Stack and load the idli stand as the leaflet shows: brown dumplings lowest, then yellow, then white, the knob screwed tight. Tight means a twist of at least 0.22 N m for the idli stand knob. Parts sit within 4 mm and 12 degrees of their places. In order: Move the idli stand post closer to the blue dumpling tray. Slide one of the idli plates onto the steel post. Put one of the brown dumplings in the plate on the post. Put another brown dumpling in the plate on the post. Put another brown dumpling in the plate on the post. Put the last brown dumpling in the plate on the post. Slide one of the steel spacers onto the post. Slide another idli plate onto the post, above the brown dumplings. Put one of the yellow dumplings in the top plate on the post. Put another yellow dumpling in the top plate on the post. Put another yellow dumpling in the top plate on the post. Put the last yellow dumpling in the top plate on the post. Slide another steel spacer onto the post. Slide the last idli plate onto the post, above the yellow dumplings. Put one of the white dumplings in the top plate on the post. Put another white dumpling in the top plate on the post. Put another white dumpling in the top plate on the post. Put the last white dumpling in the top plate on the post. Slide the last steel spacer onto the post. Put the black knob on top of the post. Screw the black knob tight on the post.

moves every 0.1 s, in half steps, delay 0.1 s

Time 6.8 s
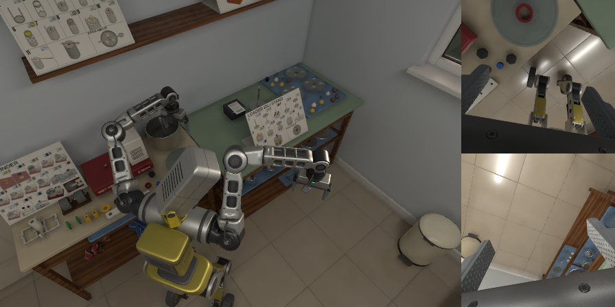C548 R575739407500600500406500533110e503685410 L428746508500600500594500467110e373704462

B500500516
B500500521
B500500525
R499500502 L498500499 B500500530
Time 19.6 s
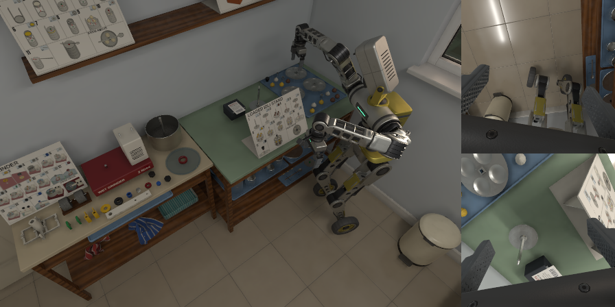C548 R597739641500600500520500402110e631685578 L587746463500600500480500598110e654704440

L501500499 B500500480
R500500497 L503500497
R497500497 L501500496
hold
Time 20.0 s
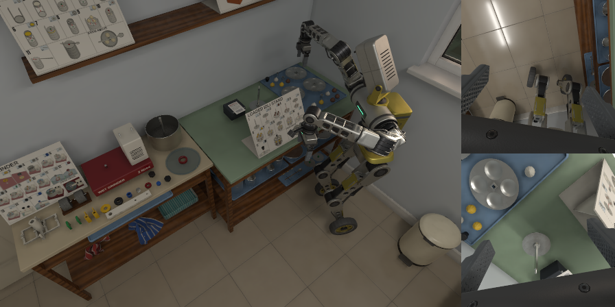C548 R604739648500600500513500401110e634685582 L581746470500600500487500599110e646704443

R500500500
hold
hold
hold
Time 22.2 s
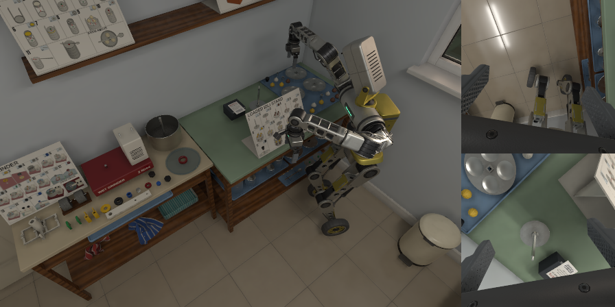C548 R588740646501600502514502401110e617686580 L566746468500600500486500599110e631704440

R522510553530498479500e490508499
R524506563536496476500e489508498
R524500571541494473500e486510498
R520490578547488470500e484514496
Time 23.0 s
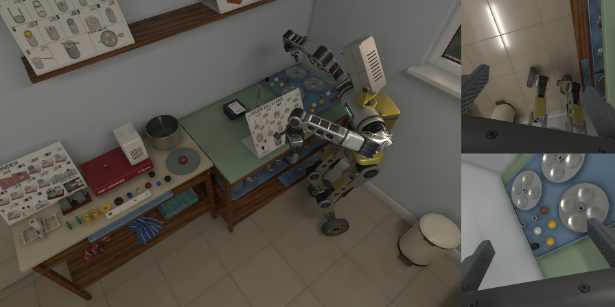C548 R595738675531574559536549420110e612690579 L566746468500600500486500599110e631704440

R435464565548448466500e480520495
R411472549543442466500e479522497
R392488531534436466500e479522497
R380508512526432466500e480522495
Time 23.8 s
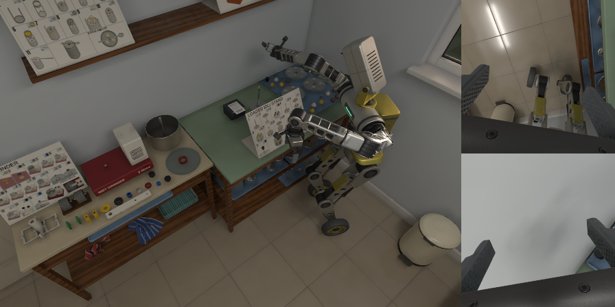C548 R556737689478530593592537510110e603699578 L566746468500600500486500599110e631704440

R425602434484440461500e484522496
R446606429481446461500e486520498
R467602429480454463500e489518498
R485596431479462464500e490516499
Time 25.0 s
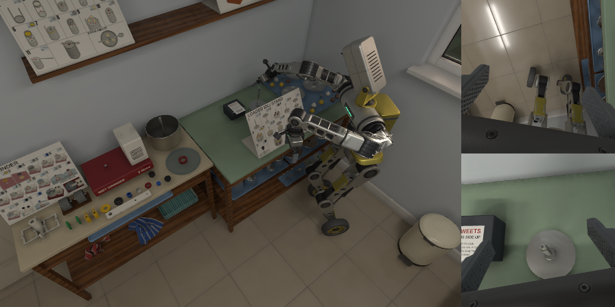C548 R540783657454576545570500572110e598707577 L566746468500600500486500599110e631704440

hold
R497512500499502501460
R497522500499504501460
R500528500500502500460
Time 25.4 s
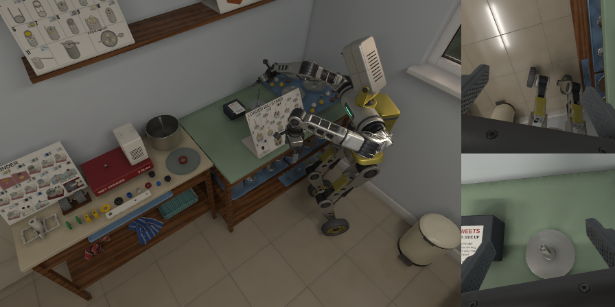C548 R540783657454577545570500571108e597708578 L566746468500600500486500599110e631704440

R500530500500500500462
R500542500
R499554499
R500552500
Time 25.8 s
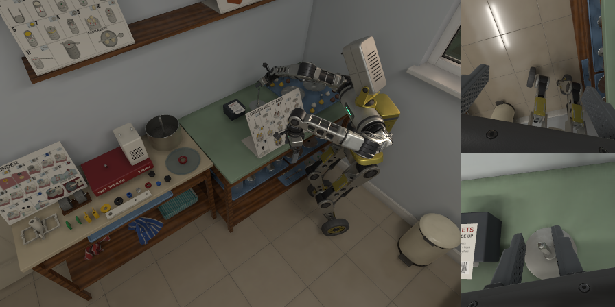C548 R540791657454577545571501571032e595711579 L566746468500600500486500599110e631704440

R500538500
R500520500
R500510500
R500504500
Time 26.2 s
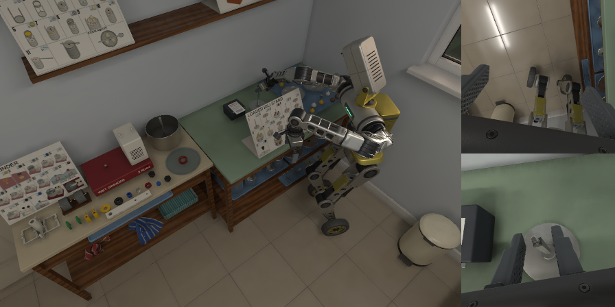C548 R539799657454577545571501570032e592716580 L566746468500600500486500599110e631704440

hold
hold
R500500500500500500468
hold
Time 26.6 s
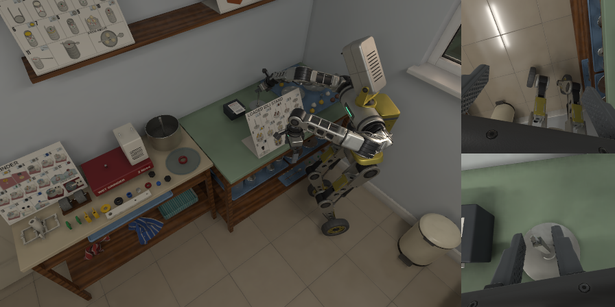C548 R539800657454577545571501570032e592717580 L566746468500600500486500599110e631704440

hold
hold
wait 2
R506472505500498500500
R515448516500492500500e516458515
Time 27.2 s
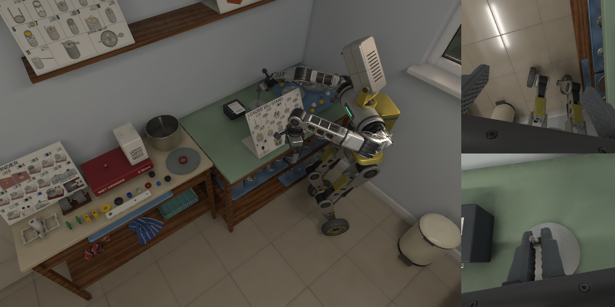C548 R540800657454577545571500571009e592717580 L566746468500600500486500599110e631704440

R534446545501480501500
R556466566500470503500
R565484577501464501500
R565490571503462500500
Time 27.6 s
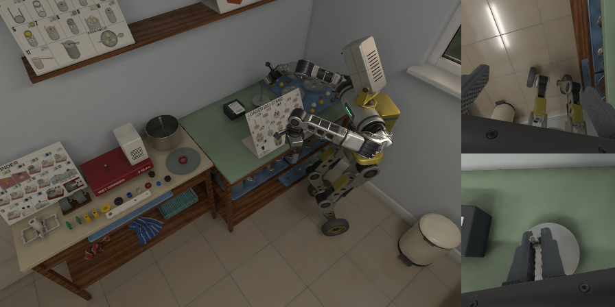C548 R545792663450577540563501578009e594710587 L566746467500600500486500599110e631704440

R562494557503462500500
R558494540501462501500
R550494516501462501500
R545496493500462500500
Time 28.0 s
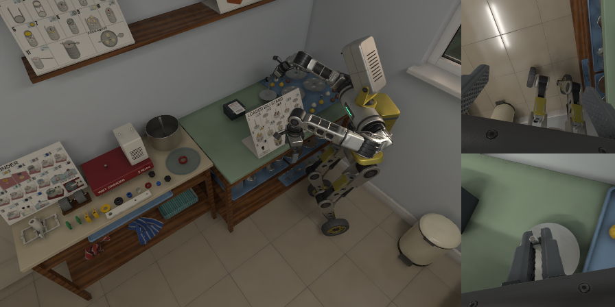C548 R560791678440577522535501594009e595709605 L566746468500600500486500599110e631704440

R534496460500462500500
R526496431500464500500
R517502404500464500500
R514510396500464500500e503486467
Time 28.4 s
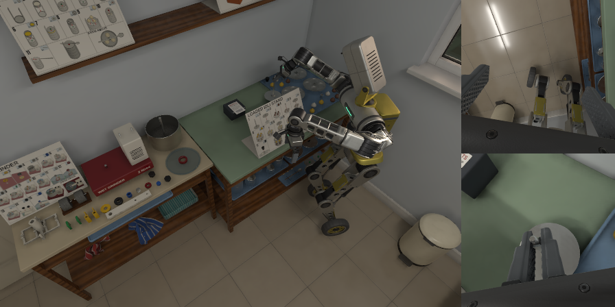C548 R567791673436577507511501599009e597707609 L566746468500600500486500599110e631704440

R508526423499474501500e498498485
R505538459499486501500e492514503
R504536484e492516509
R504522496
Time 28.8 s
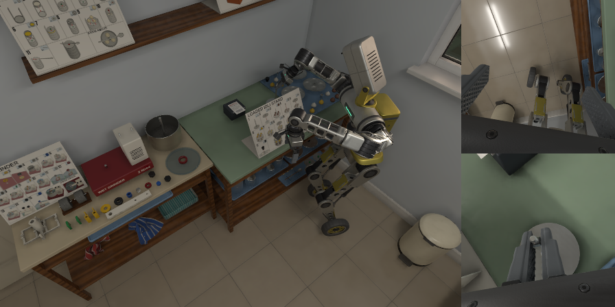C548 R569796655436576492488501599009e596707605 L566746468500600500486500599110e631704440

R503506500
R501500501
R500498500
hold
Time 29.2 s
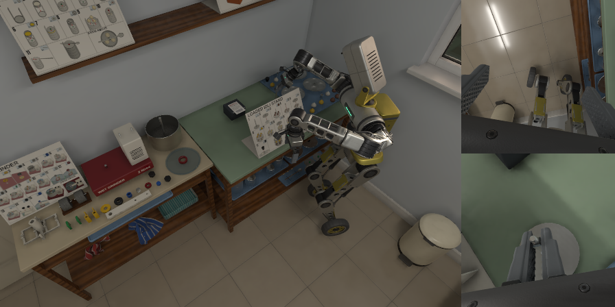C548 R570800654436577492488501599009e595709607 L566746468500600500486500599110e631704440

R500500500500500500521
hold
hold
R501502499
R504500498
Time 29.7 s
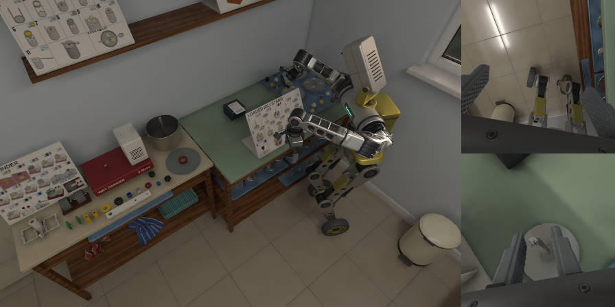C548 R570800654436577492488501599030e595709606 L566746468500600500486500599110e631704440

R524484503
R547470511500502500500
R569476528500512500500
R581492545499522501500
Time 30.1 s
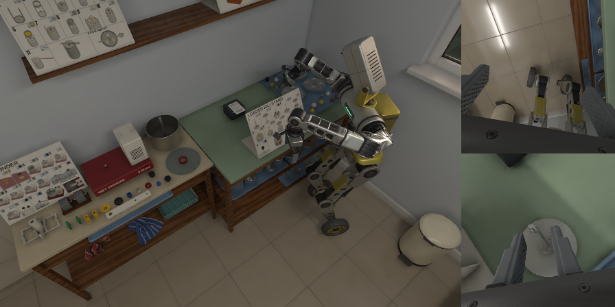C548 R575796655436577492489501599030e597707607 L566746468500600500486500599110e631704440

R584508556500528503500
R583518560500530503503
R582524562500532503500
R580528563500534503500
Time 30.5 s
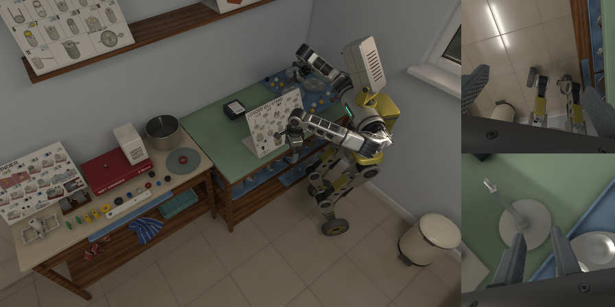C548 R593797666435575505508501600033e600707619 L566746468500600500486500599110e631704440

R580530563501534501500
R580530563501534501500
R580528563501534501500
R582528565501534501500
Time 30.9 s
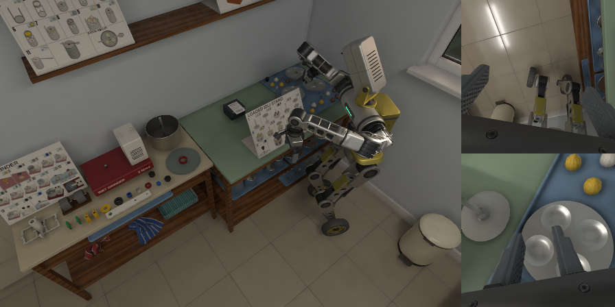C548 R608802678436574519529501596033e605713635 L566746468500600500486500599110e631704440

R580530563503534503500
R580530563503534503500
R582528565501534501500
R582528565501534501500
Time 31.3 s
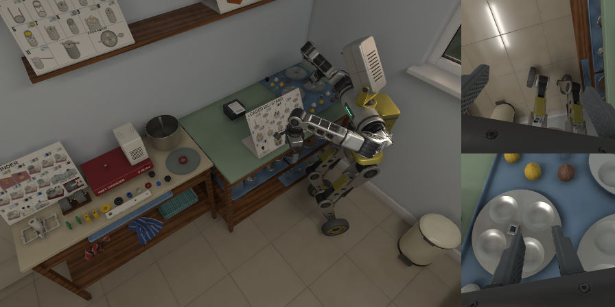C548 R628810694442573538555501583033e614720648 L566746468500600500486500599110e631704440

R582530562503534503500
R580528561503534503500
R571524552501530501500
R558520543501524499500
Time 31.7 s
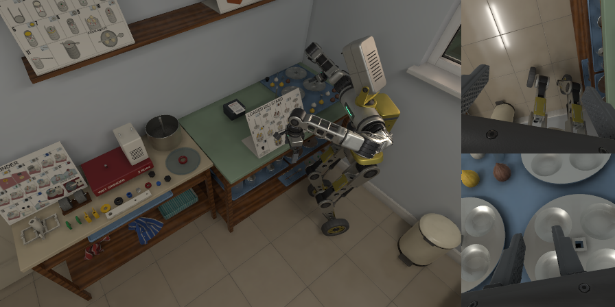C548 R645816708452571552574501567033e624727658 L566746468500600500486500599110e631704440

R534512526501514499500
hold
hold
hold
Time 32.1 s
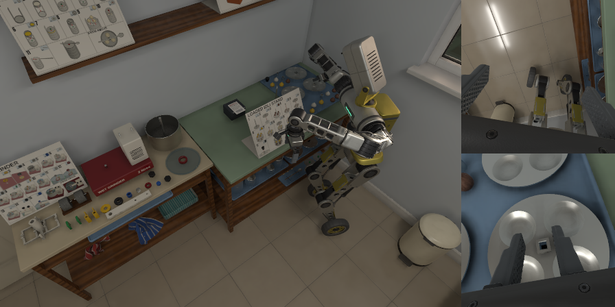C548 R653819714458571557581501558033e628731661 L566746468500600500486500599110e631704440

R499518501
R500534503501502499500
R500540503
R499532501
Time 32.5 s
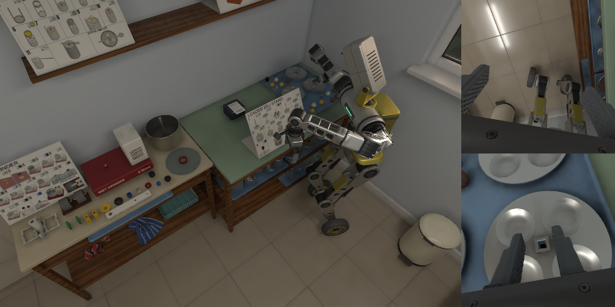C548 R653822714459571558582500558033e629732662 L566746468500600500486500599110e631704440

R499522499
R501512499
hold
R500500500
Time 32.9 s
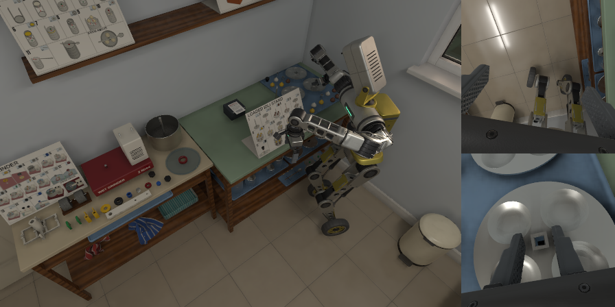C548 R653828714459571558582500558033e632734663 L566746468500600500486500599110e631704440

R500498500500500500467
R500500500
hold
hold
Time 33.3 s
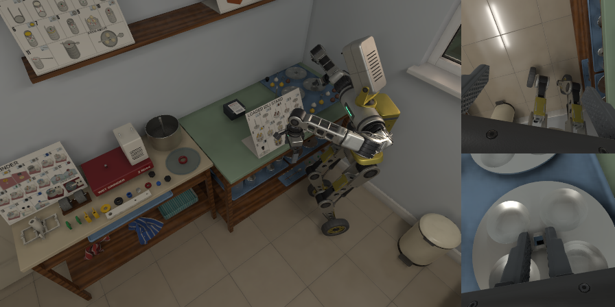C548 R653828714459571558582500557019e632734664 L566746468500600500486500599110e631704440

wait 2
R494470497500498500500
R484442491500494500500
R462430473500484500500
R439432457501476501500
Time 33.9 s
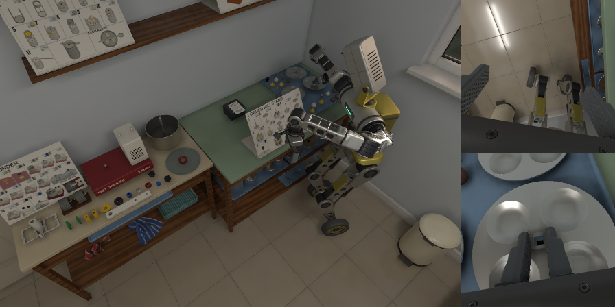C548 R652823714459571558581500558019e628731661 L566746468500600500486500599110e631704440

R426436448501472501500
R421438446500472500500
R420442445499470501500
R421442444499468501500
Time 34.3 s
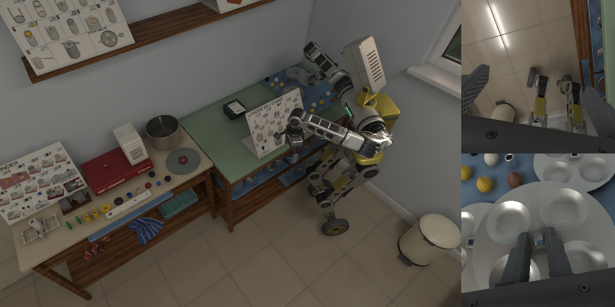C548 R637808703449571549568499573019e617722651 L566746468500600500486500599110e631704440

R421442444500470500500
R420444442500470500500
R420446442500470500500
R421446444499470501500
